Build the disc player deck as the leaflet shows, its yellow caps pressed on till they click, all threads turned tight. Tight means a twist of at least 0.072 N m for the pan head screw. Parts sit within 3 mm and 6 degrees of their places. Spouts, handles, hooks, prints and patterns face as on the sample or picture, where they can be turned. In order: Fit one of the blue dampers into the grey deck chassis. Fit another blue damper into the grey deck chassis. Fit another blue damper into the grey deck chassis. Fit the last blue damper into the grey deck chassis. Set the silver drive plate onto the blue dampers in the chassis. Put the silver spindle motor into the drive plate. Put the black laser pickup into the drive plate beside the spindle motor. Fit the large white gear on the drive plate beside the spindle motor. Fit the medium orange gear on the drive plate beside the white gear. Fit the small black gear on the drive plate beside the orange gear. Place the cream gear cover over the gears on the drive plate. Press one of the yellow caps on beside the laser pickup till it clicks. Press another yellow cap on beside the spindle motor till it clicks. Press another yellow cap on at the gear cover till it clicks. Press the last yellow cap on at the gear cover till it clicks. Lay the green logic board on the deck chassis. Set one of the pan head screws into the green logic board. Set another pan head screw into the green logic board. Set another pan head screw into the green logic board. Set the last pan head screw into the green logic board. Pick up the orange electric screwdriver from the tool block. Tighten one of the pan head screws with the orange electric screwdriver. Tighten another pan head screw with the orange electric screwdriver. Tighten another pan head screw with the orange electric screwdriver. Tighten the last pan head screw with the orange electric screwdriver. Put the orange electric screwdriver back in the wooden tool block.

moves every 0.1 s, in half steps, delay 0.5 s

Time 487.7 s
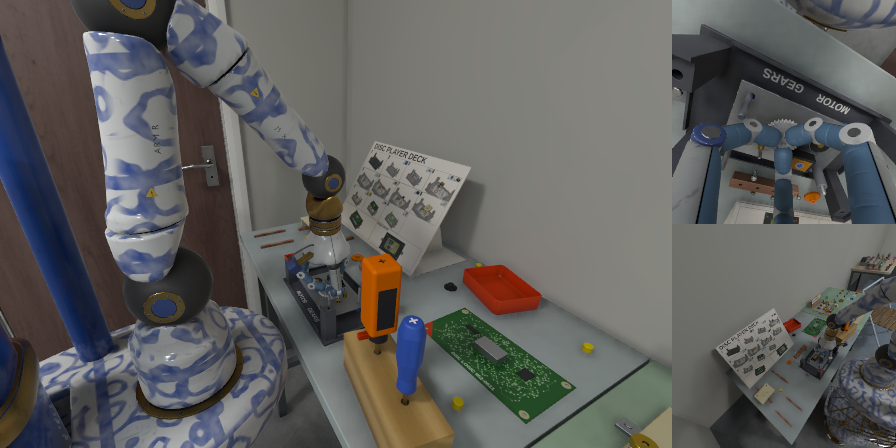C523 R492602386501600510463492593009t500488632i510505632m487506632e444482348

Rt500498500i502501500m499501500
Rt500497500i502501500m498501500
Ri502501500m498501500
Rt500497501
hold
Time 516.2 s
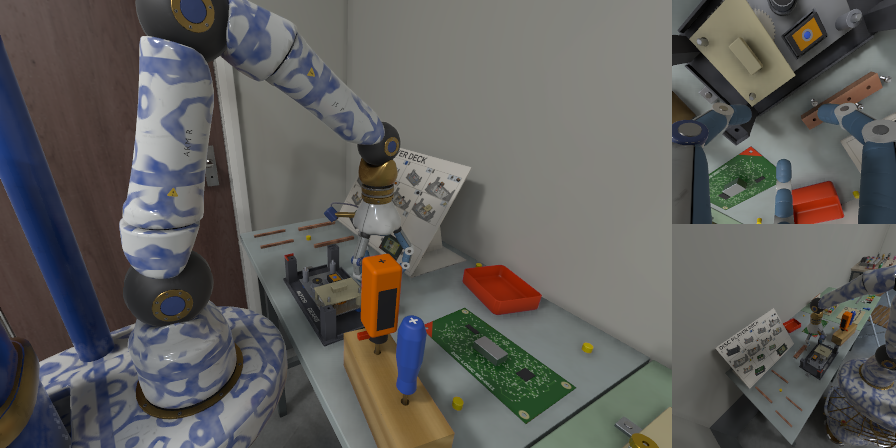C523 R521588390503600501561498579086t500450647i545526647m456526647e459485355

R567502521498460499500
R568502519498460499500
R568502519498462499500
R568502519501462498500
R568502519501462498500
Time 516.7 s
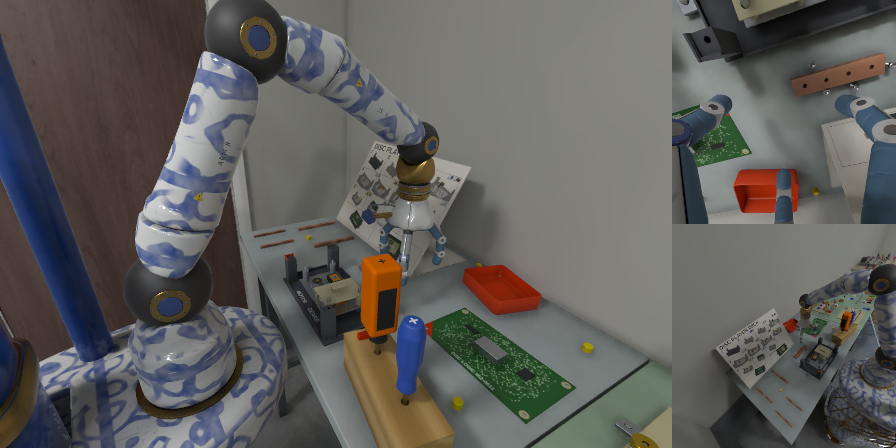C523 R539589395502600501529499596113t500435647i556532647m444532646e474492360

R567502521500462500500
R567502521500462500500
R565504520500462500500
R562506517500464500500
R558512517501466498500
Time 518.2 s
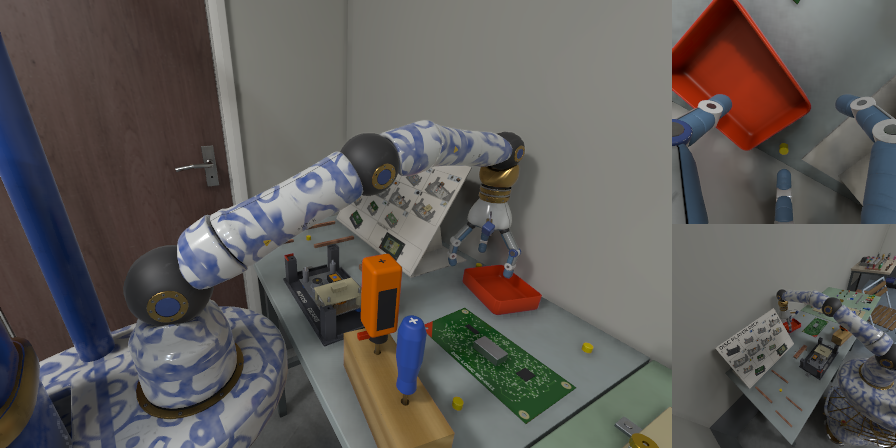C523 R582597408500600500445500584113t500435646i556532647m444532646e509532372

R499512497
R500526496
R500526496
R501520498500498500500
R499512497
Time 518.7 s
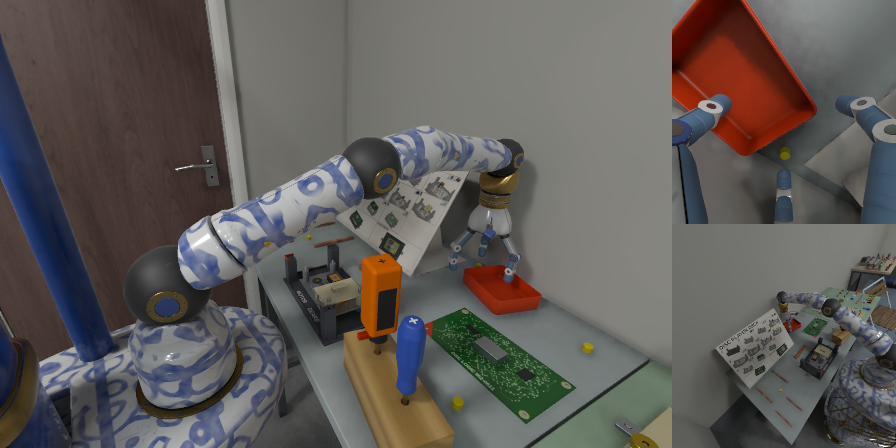C523 R582599408500600500445500583113t500435646i556532647m444532646e509532372

R497510497500496500500
R493506491500490500500
R489504485499484502500
R481504477497476501500
R477504473497468501500m504499501
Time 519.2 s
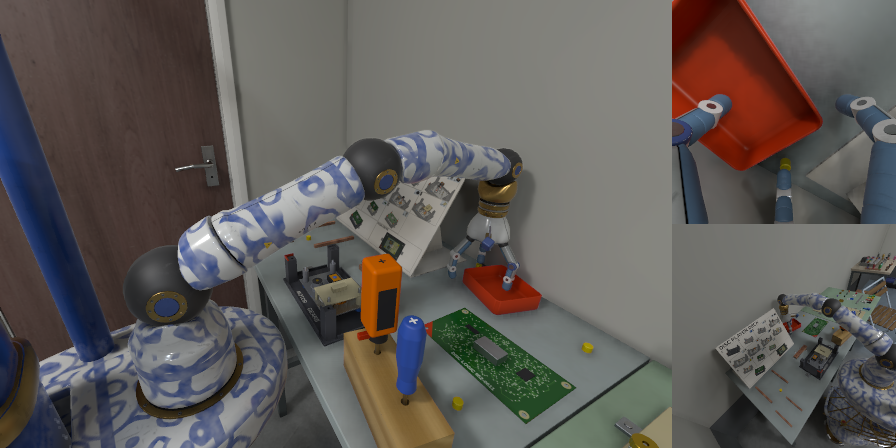C523 R582604407500600500444500583114t500435646i556532647m444533646e510532371

R474502470497464501500m506499502
R474502470497464501500
R474502468497462501500m507498502
R474504470497460501500m508498502
R471504471497460501500m508498502
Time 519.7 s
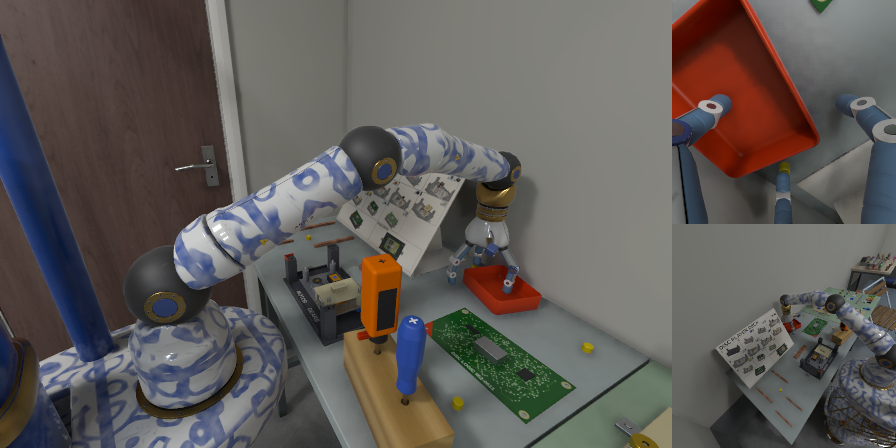C523 R579605403501600501431500572116t500435646i556532647m440533645e508525366

R471504471497460501500m508498502
R472504473497460501500m509498501
R473504476497462501500
R479502483496470500500m508499501
R487498490496482500500
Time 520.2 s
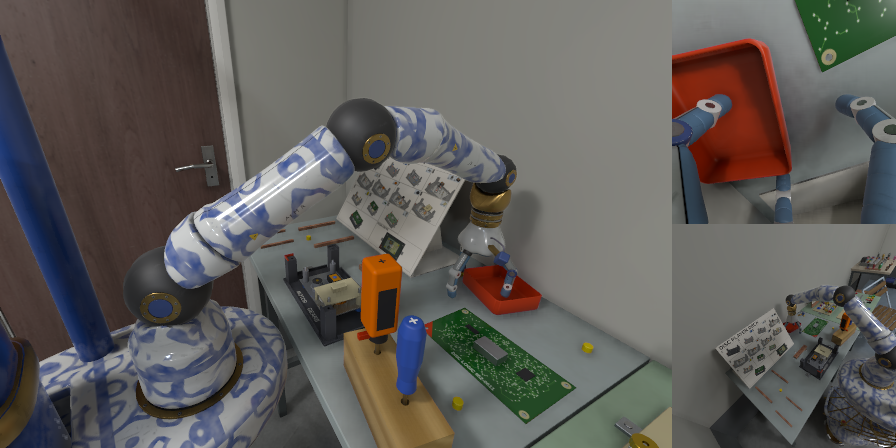C523 R572604396501600501411500546115t500435646i556532647m441533646e504516359

R493488495m505500501
R497476497497496501500
R500468500m498501500
R500468500m495501499
R500478500m494501499
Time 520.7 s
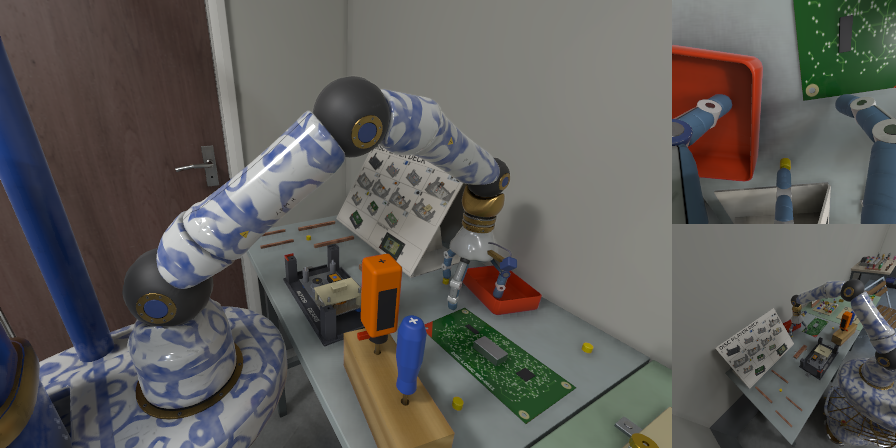C523 R567604391500600501402500519112t500435646i556532647m447531647e501511354

R500490500
hold
hold
R500498500t500504500i497499500m502499500
R500494500500502500500t500510500i492496500m507496500
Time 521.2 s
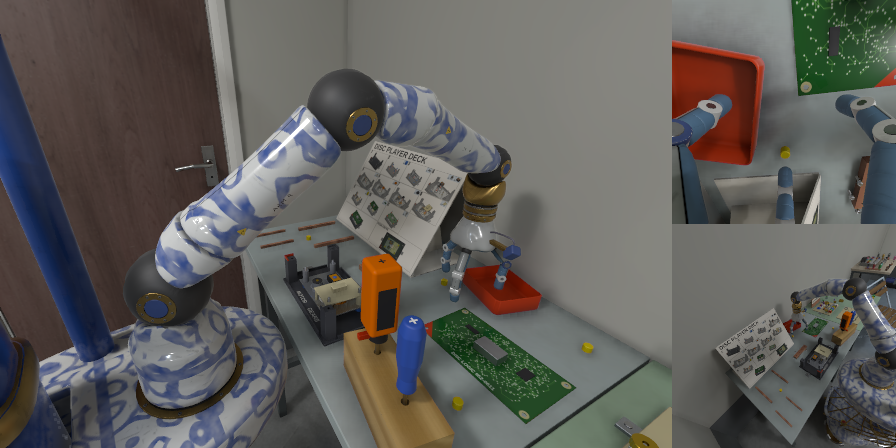C523 R566598390500600500402500518112t500435646i556532647m446532647e499509353

R499490502500504500500t500513500i489494500m510494500
R498490506500508500500t500509500i489494500m510494500
R496492509500514500500t500505500i489494500m510494500
R495494511502518501500t500503500i490494497m510494498
R495496511502520501500t500504500i490494493m510494495
R495498513502524501500t500506500i490494489m510494491
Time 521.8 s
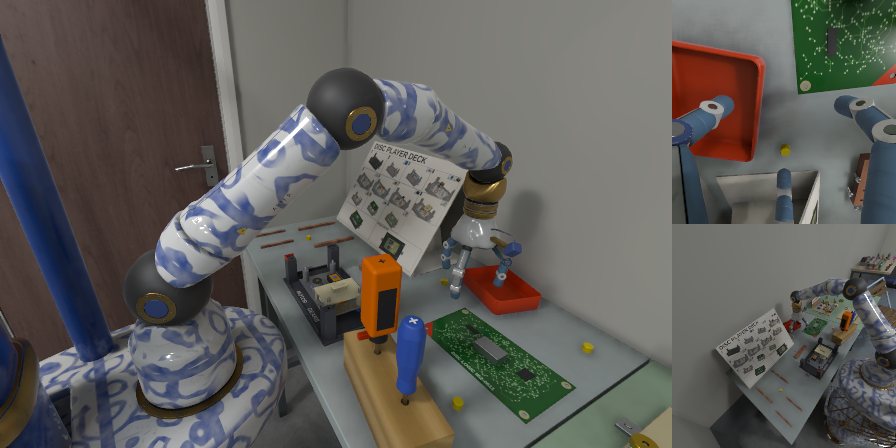C523 R567597391500600500402500519103t500441647i551530646m448530647e499509354

R494500515500524500500t500510495i489494489m511493488
R494500515500524500500t500512492i490494493m510494491
R494500515502526501500t500511489i491494497m509495495
R494500515502526501500t500513490i495497499m509495498
R494500515502524501500i495497499m505497499
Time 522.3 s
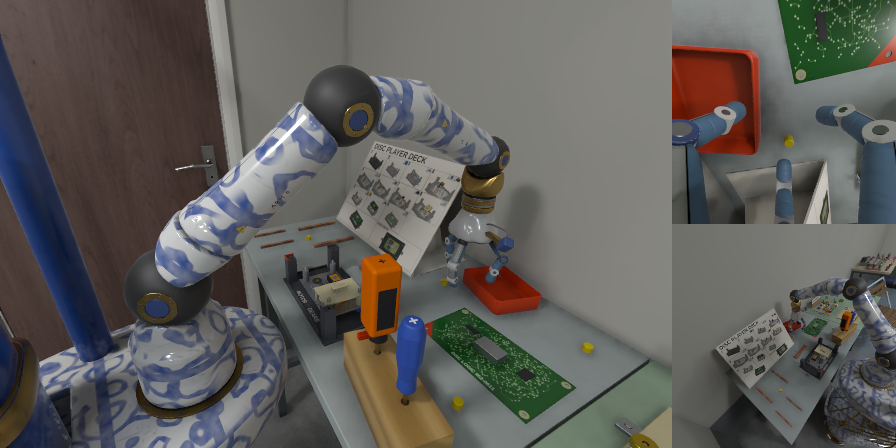C523 R566595393500600501405499533071t500451647i534520642m464521643e498508355

R494500515502524501500t500507498m504498500
R494500515502526501500t500505500
R494502515500526500500t500504500
R494504515500524500500t500504500
R494506515502524501500t500503500
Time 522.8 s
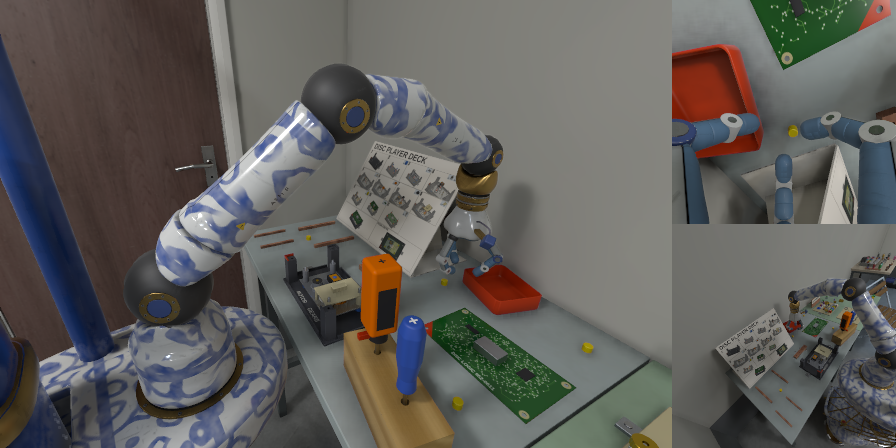C523 R564595397500600502415499553037t500469634i522512633m479512633e497508358

R494508515502524501500
R495512513502524501500
R495518513502522501500
R495520511501518503500
R497520507499512502500
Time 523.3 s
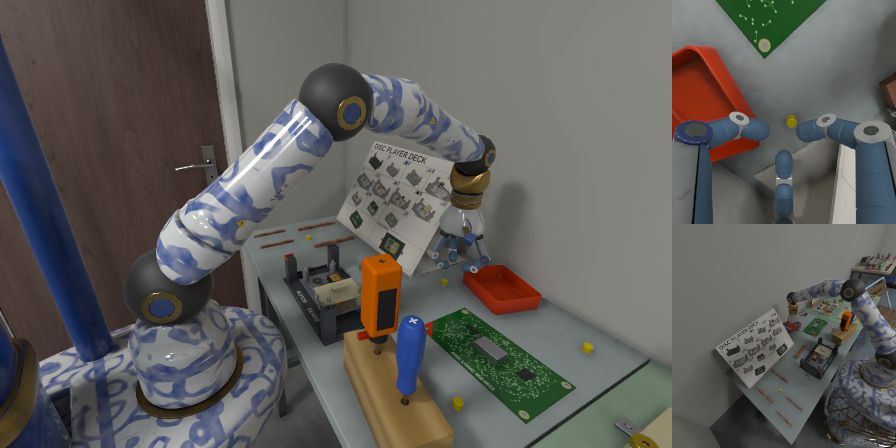C523 R562596401500600503429498571028t500477633i519511632m481511633e496507361

R498520504500506500500
R499518502
R499516502500502500500
R500512500
R500508500
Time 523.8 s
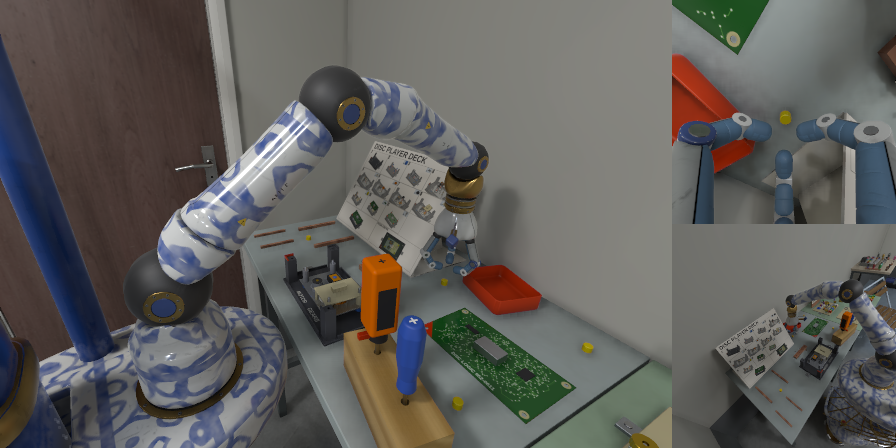C523 R561600404499600504444496583027t500478633i519511632m481511633e496509363

hold
hold
hold
R498512499
R498526499503500499500
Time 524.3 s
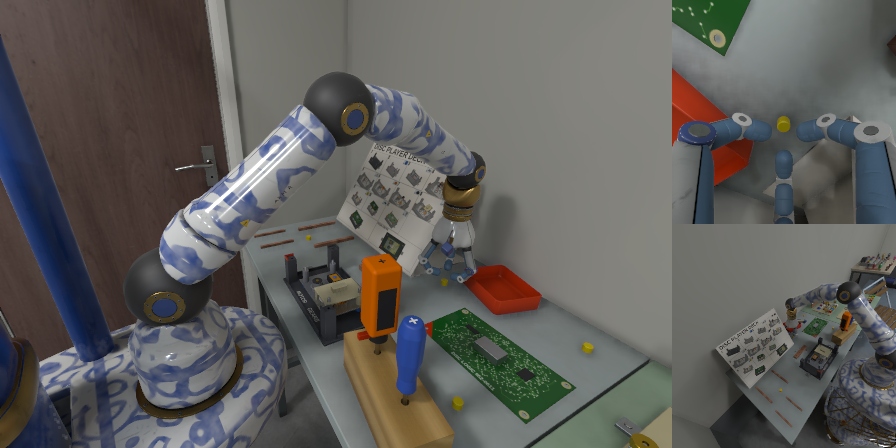C523 R561604405499600504446497584027t500478633i519511632m481511633e497510364

R498530499
R499524497
hold
R500504500
hold
Rt500505500i496498501m505497500
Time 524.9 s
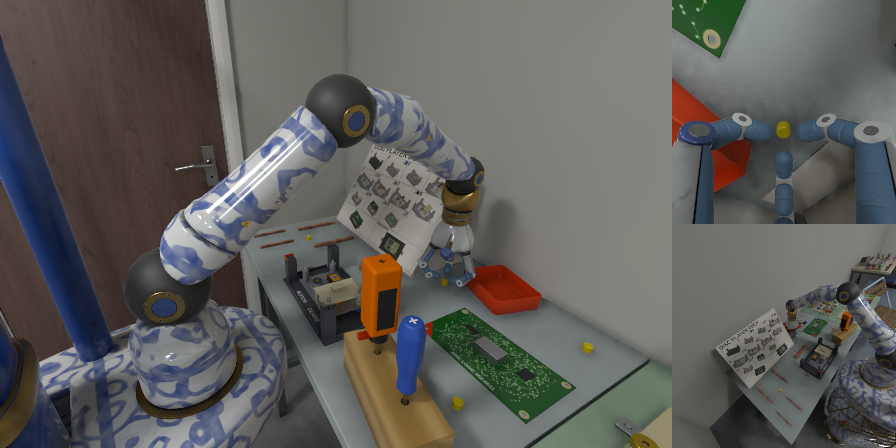C523 R561608405500600505446496584027t500478633i519511632m481511633e498511364

hold
Rt500505500i496498500m505497500
Rt500504500i495497500m505497500
Rt500504500i495497500m505497500
Rt500504500i495497500m505497500
Rt500500499i499499499m501499499
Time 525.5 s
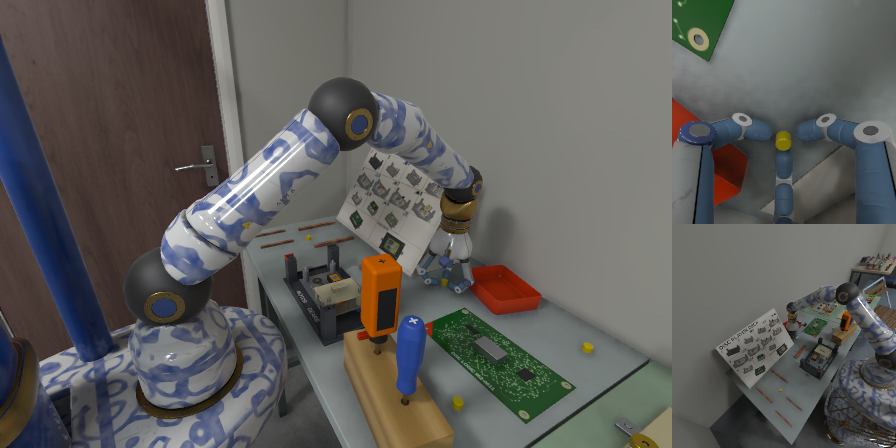C523 R561610405500600505446496584023t500481633i517510633m483510633e499511364

Rt500502498i496498497m504498497
Rt500504496i494496494m506496494
Rt500506496i492496494m508496494
Rt500505497i493496495m507496495
hold
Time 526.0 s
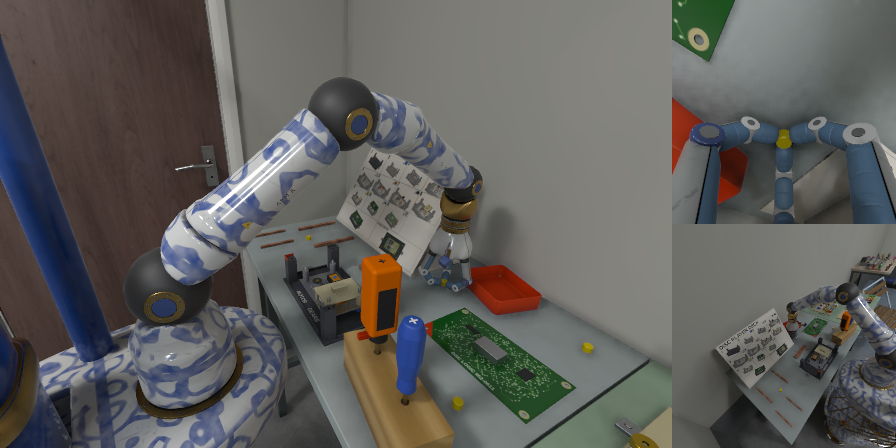C523 R561610405500600505446496584011t500486634i512507634m489506634e499511364

Ri494496496
hold
hold
R500482500
R500462500
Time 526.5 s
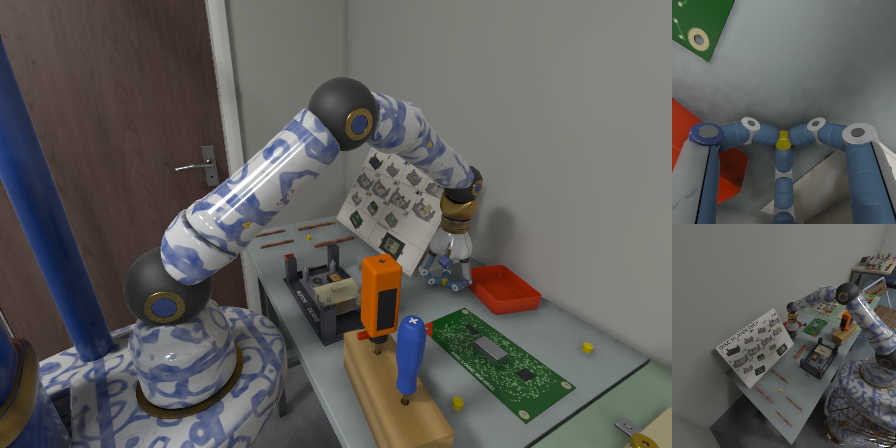C523 R561610405500600505446496584010t500486632i511507632m490506632e499511364

R500432500
R498412499
R493398497
R480400492499502502500
R448428479499508502500
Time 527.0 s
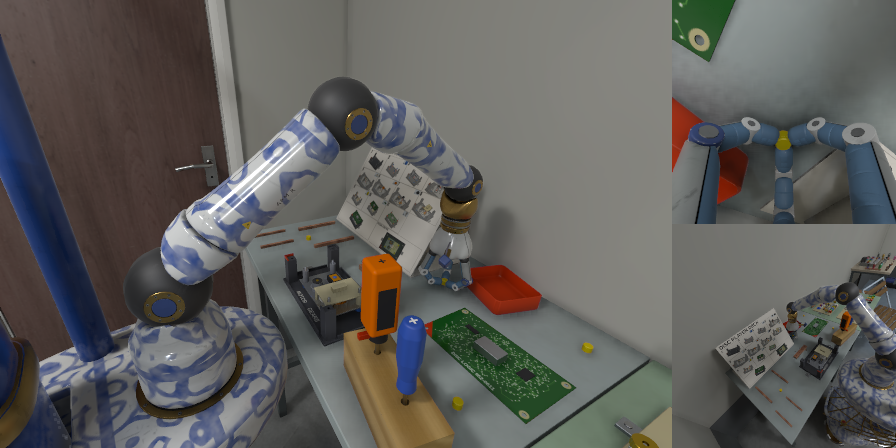C523 R561608405500600505446496584010t500486632i511506632m490506632e498510363

R418464468497514501500
R400490465497518501500
R394504469497518501500
R390510478497518503500
R387512490497518503500
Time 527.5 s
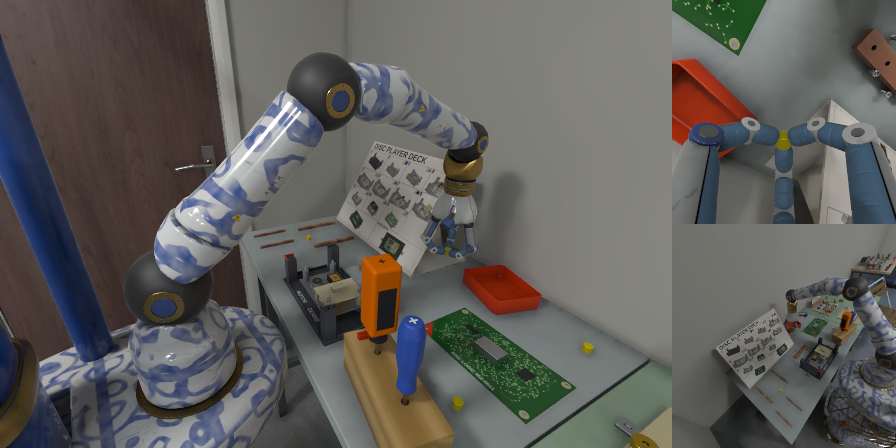C523 R558585404500600505447496585010t500486632i511506632m490506632e488500360

R388512508497520503500
R391512524497520503500
R395512539497518501500
R400512549499518502500
R411518548499516502500
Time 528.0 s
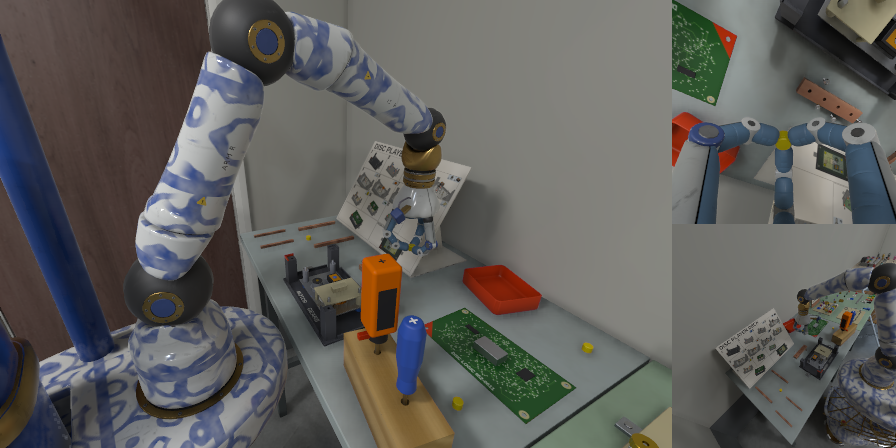C523 R531584396501600503461498592010t500486632i511506632m490506632e466487354

R424526542498514504500
R452534528499508502500
R475534513
R492522503
hold
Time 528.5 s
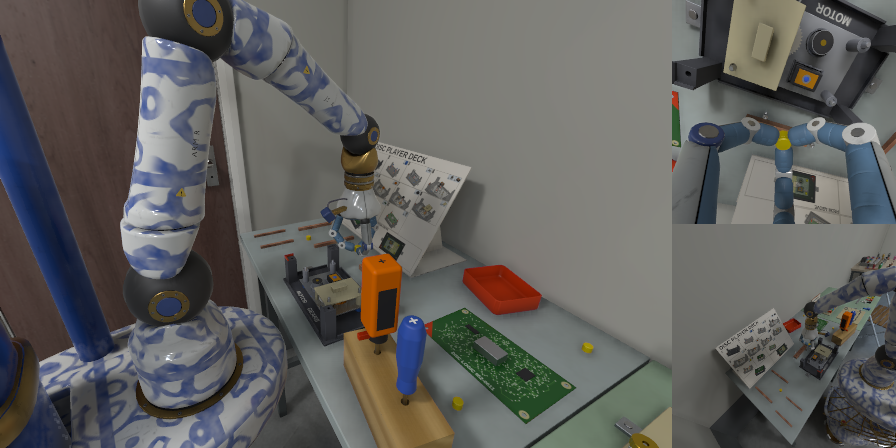C523 R504587405501600501478499597010t500486632i511506632m490506632e453484354

hold
hold
hold
R502502501505500498500
R504506502509500493500
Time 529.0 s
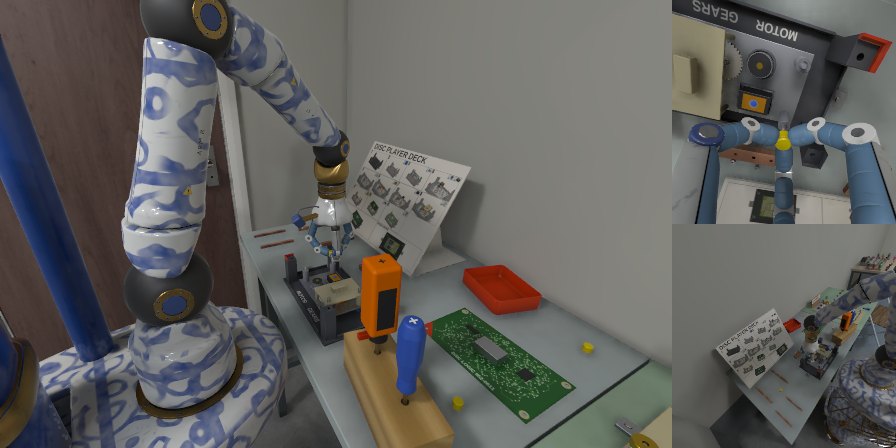C523 R495594410500600500482500598010t500486632i511506632m490506632e454484356

R504508502509500495500
R501508503505500498500
R501510503
R500512500i495496497m506495496
R501514498
R500514500t500504498i496497498m504496497
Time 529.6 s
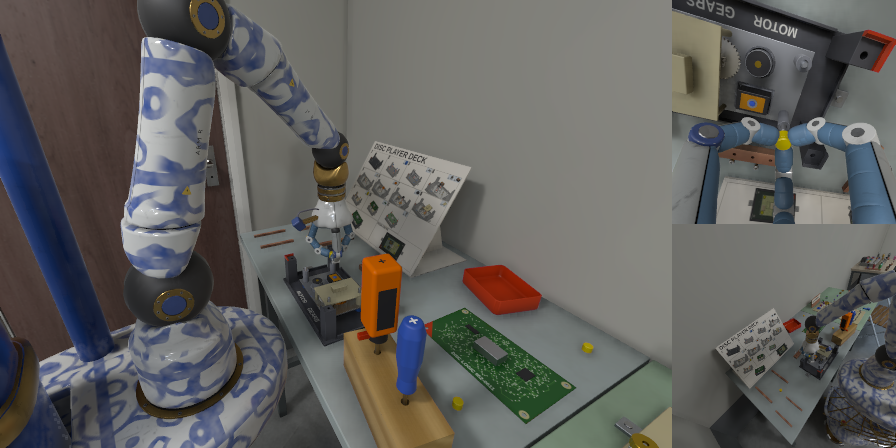C523 R496595410503600505482496598010t500486632i511506632m490506632e453484355

R500508500t500501499i498499499m501499499
Rt500499500i500501500m500501500
Rt500499500i501501500m499501500
Rt500498500i501501500m498501500
Rt500498500i502501500m498502500
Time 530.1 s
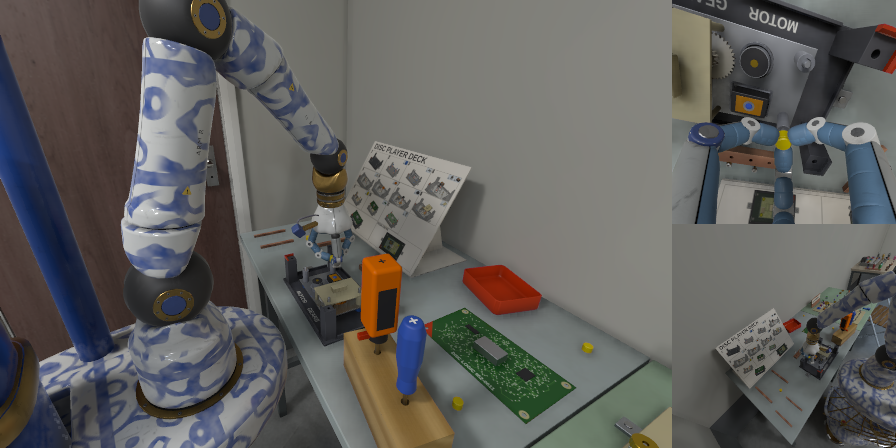C523 R496598410503600506482495598010t500486632i512506632m490505632e455484356

Rt500497500i502501499m498502500
Rt500499500m497502500
R500498500i501501500
R500488500
R500476500i501501501
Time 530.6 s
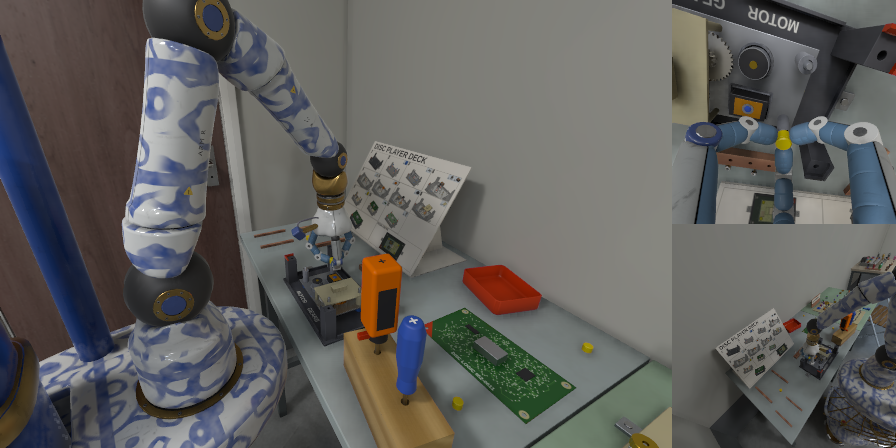C523 R496598410503600506482495598014t500484632i513507632m488507632e455484356

R499476497492500503500
R497486497486500507500
R499494497
hold
hold
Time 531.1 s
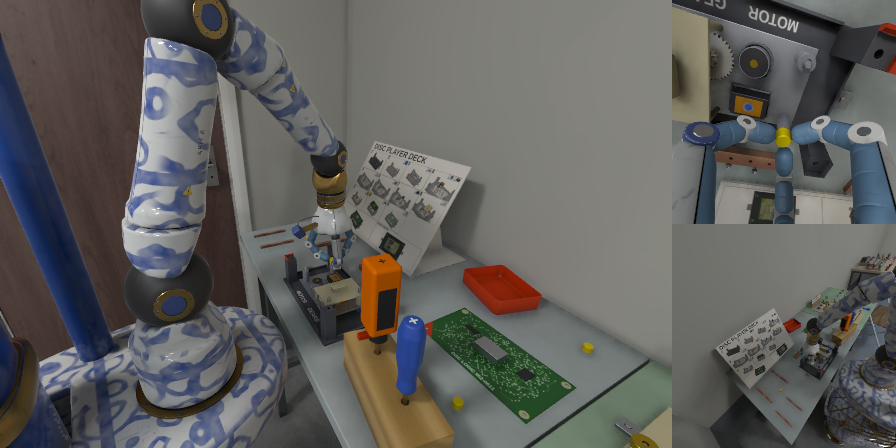C523 R496596410503600506482495598019t500482632i515509632m485509632e453484356

Rt500503500i498499500m502499500
Rt500505500i496498500m504498500
hold
Rt500504500i496497500m504498500
Rt500504500i496497500m504498500
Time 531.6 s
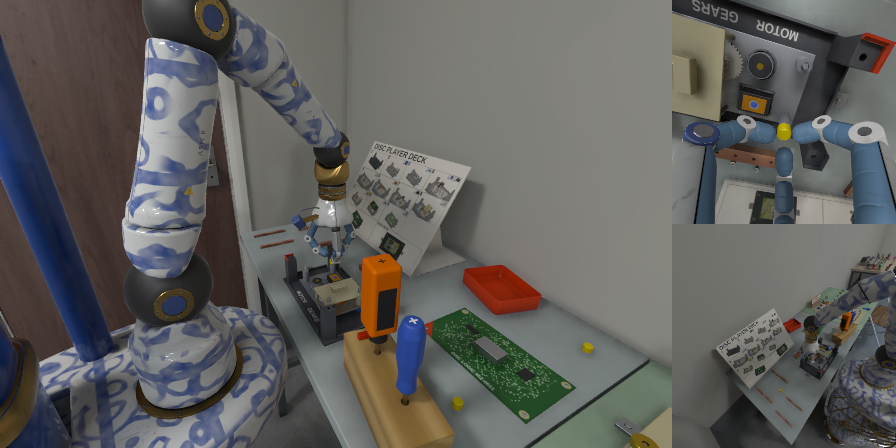C523 R495594409500600500482500598019t500482632i516509632m485509632e454484357

Rt500504500i496497500m504498500
Rt500504500i495498500m504497500
Rt500504500i495498500m504497500
Rt500504500i495498500m504497500
R500506500t500501499i498499498m502499499
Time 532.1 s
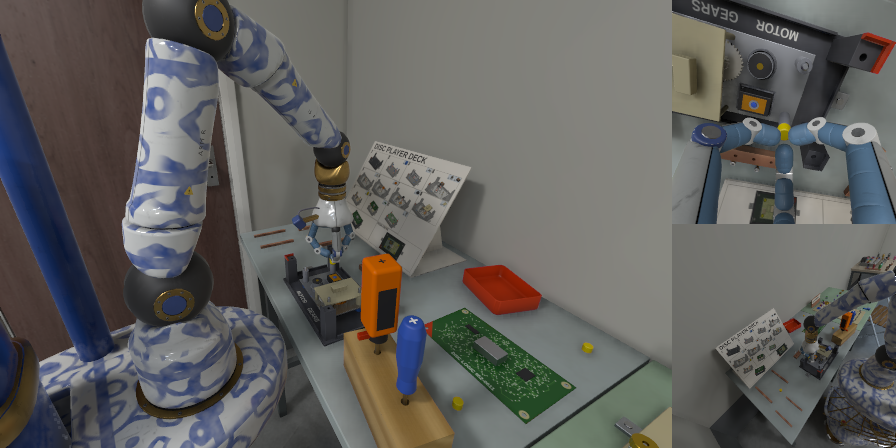C523 R495594409500600500482500598007t500489632i511506633m490506632e454484357

R500512500t500503498i496497497m504498497
R500516500m504497497
R500520500
R500524500t500505498i493496496m507496496
R500530500t500507497i491495495m509495495
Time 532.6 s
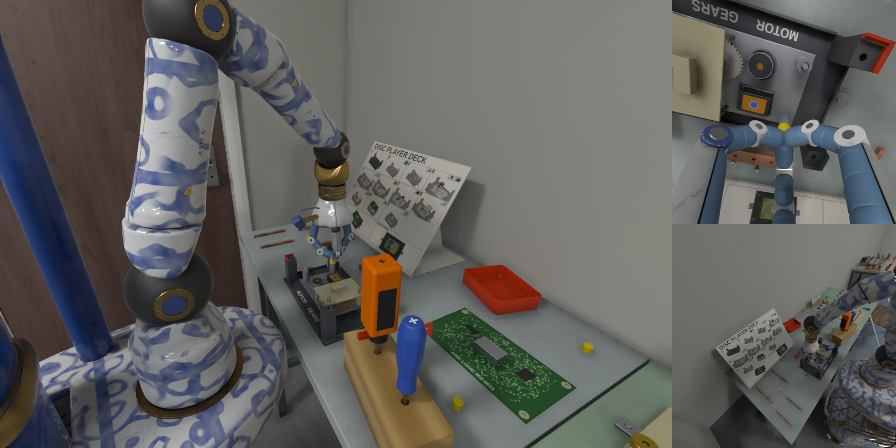C523 R495594409500600500482500598000t500493633i507504634m493504634e455484357

Ri491495495
hold
hold
R501512498t500503499i493497497m507497497
R501498503498502504500t500496500i500501499m500501499
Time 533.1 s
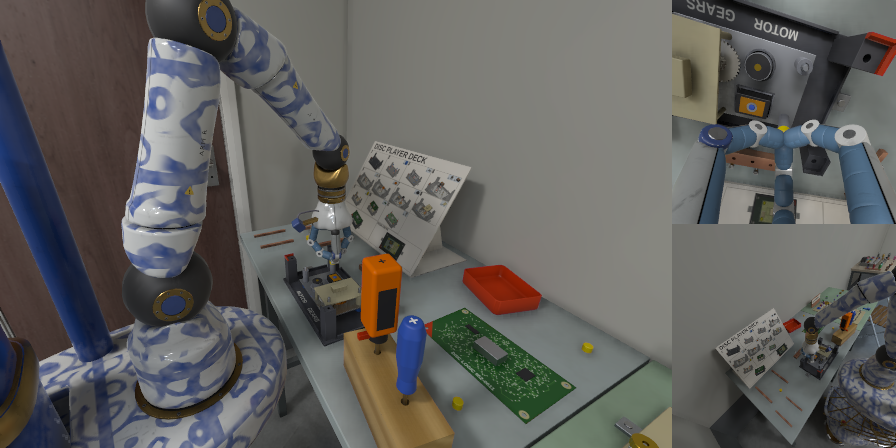C523 R495596410501600501482499598000t500494631i507503631m493503631e456485357

R500486526499512502500t500487502i509506501m492506501
R500474552500524500500t500485503i512507501m489507501
R494478573498532499500t500490501
R490488582500536500500m494503501
R483502584500534500500t500499499
R476508583502534501500
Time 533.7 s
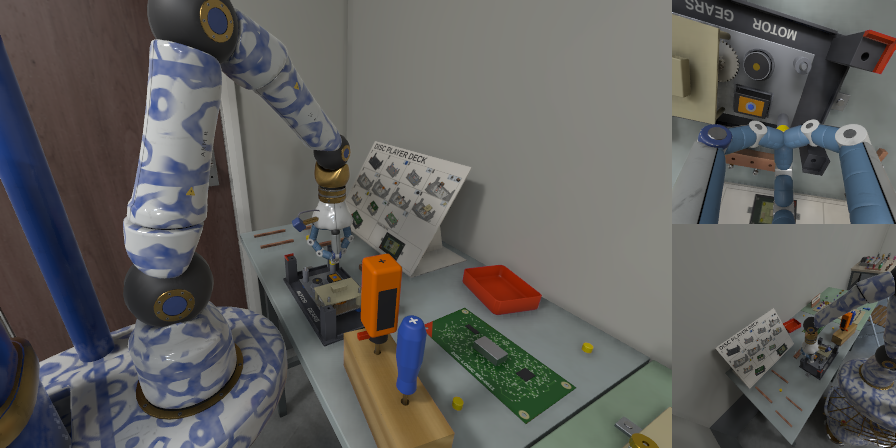C523 R495595412500600500486500599004t500489631i508505631m492505631e456485358

R471516581502532501500
R468520578502530501500
R466522577500530500500
R465522579500530500500
R465522579503530499500
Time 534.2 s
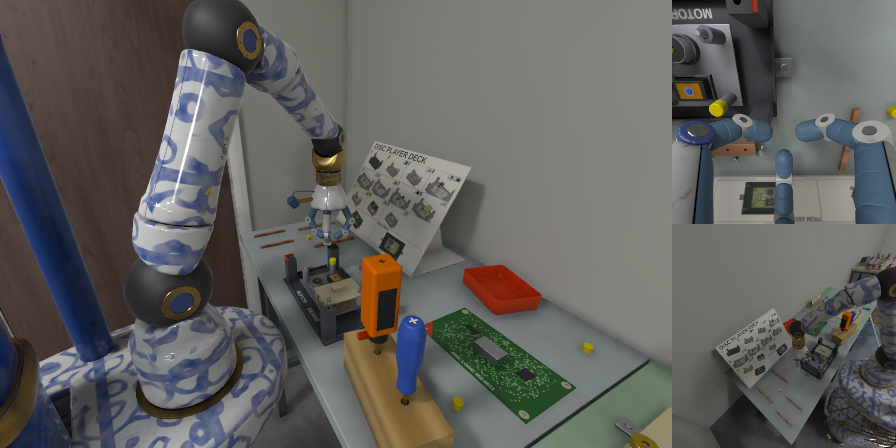C523 R492592432500600499516501599026t500479632i519510633m482511633e461489369

R466522577503528499500
R469520569503526499500
R473518560502522501500
R481518540502516501500
R491520522500510500500
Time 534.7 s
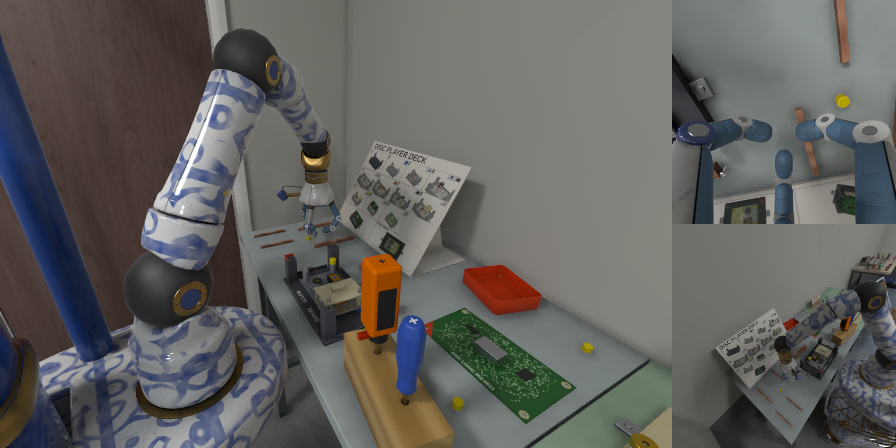C523 R483598453499600499542501591027t500479632i519510633m481511633e464497384

R496514509
hold
hold
hold
R501514498503500499500
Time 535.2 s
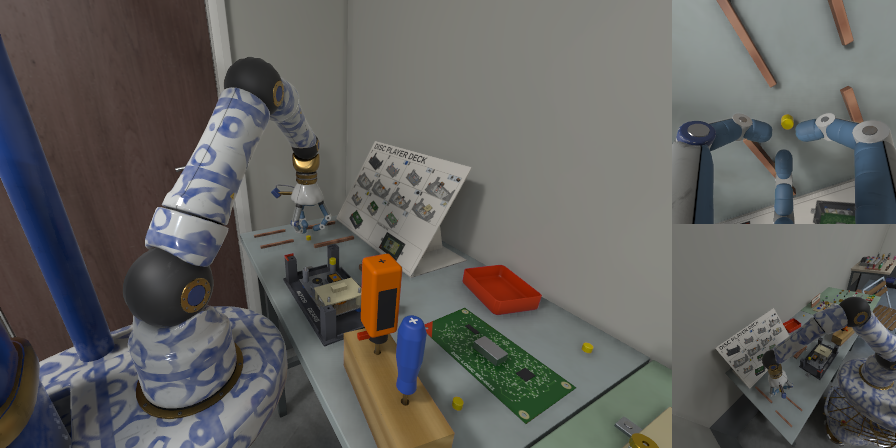C523 R478603466499600499557501582027t500479632i519510633m481511633e462504395

R501528498e510506502
R501530498
R501524498
R500514500
R500506500
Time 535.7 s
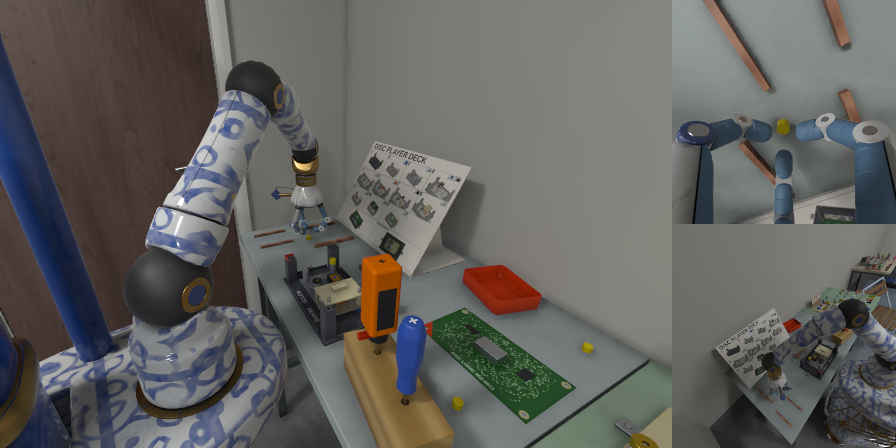C523 R477605466500600500558500582027t500479632i519510633m481511633e462504396

hold
Rt500503500i497499500m503498500
Rt500506500i495498500m505497500
Ri495498500
Rt500504501i495497500m505497500
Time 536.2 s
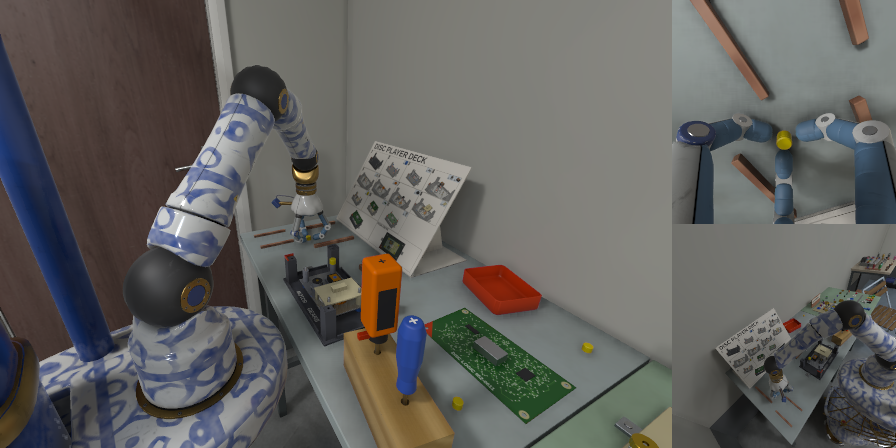C523 R477610466500600500558500582027t500479632i519510633m481511633e464506397

Rt500503501i495497500m505497500
Rt500504500i495497500m505497500
Rt500500499i499499499m501499499
Rt500502498i497498497m504498497
Rt500504496i494496494m506497494
Rt500505496i493496494m508496494
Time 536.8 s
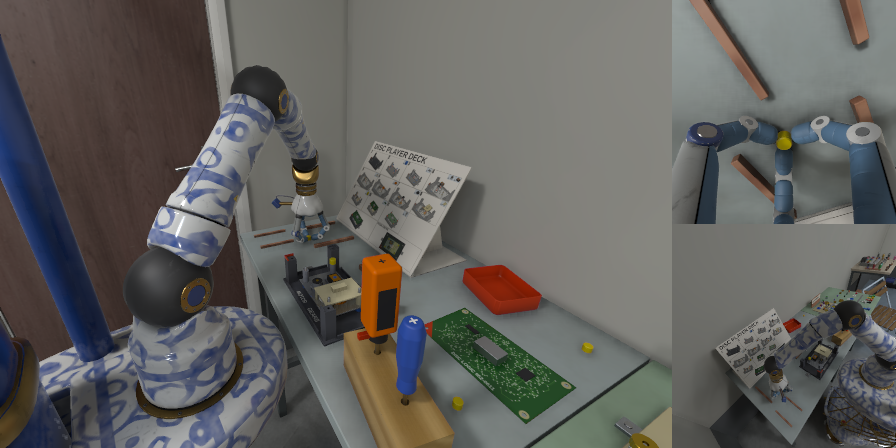C523 R477610466500600500558500582014t500485633i513508633m487507633e464506397

Rt500505497i493496495m507496495
Ri494496496m506497496
hold
hold
R501482498
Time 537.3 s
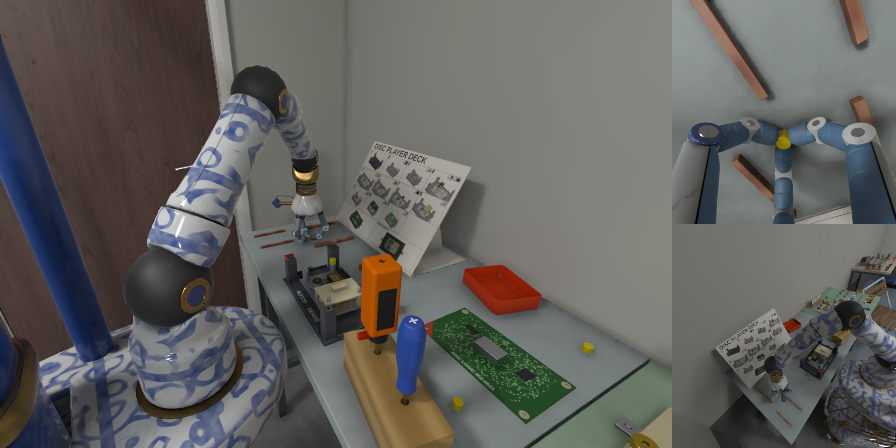C523 R477610466500600500558500582010t500486632i511506632m489506632e464506397

R500462494
R500442474500504500500
R502434449500510500500
R503444419500514500500
R503464399499518502500
R505478389499520502500
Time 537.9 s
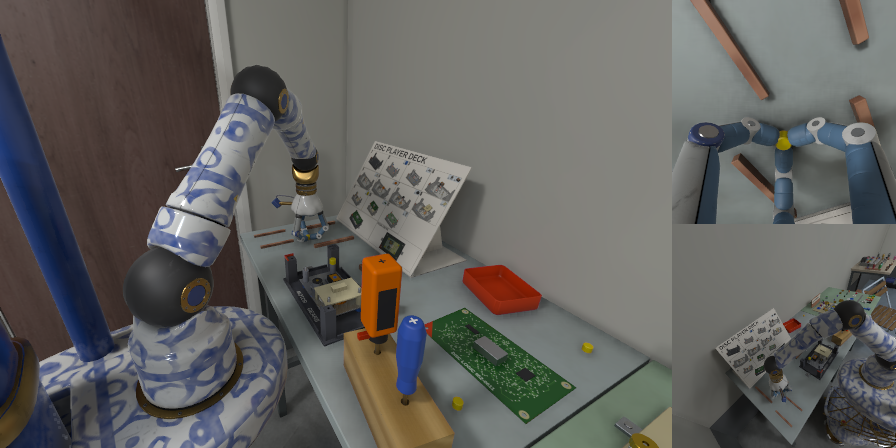C523 R477608466500600500558500582010t500486632i511506632m489506632e463505395

R505480388497520501500
R506480386497520501500
R506482386497520501500
R505482388498520499500
R504484391498520499500
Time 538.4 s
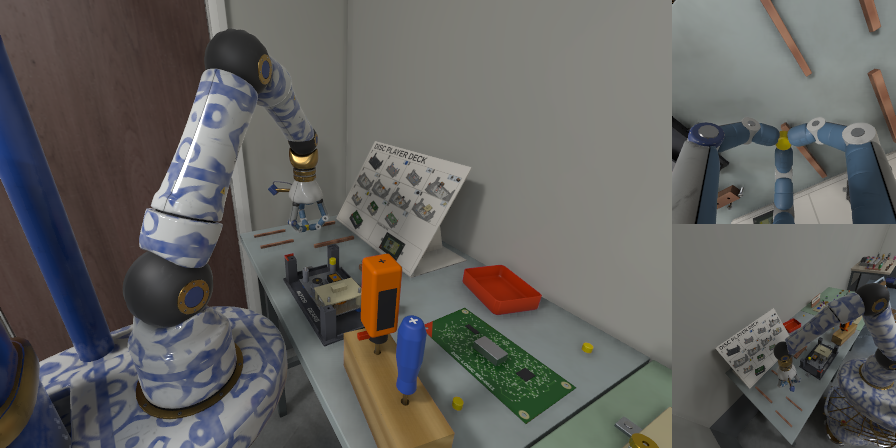C523 R478595448500600501566499575010t500486632i511506632m489506632e458491377

R503494399497518501500
R504504411497516501500
R504518439497510501500
R502524468497506501500
R501520487
